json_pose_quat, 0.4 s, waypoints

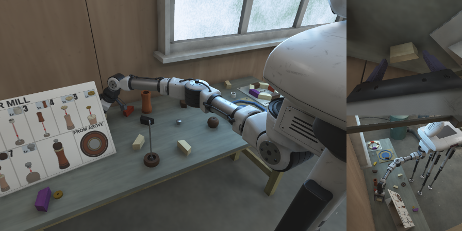R 976 285 29, 34 40 -85, -77 63 -1, 94. Base. Camera 76 461 617, 68 -47 -57, -56 -83 2
{"arm": {"position": [0.976, 0.285, 0.029], "rotation": [0.248, -0.413, 0.869, 0.112], "gripper": 0.094}, "base": [0.000, 0.000, 0.000]}

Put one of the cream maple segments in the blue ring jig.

{"arm": {"rotation": [0.248, -0.419, 0.866, 0.114], "gripper": 0.063}}
